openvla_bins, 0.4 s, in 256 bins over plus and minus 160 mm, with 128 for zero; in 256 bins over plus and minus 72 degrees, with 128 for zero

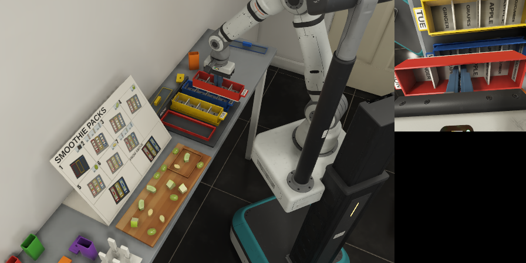R 84 -186 1561, 0 65 76, -89 -34 30, 2. Base. Camera 2003, 0 -66 -75

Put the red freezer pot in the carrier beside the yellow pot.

85 173 89 128 128 128 0 128 128 128
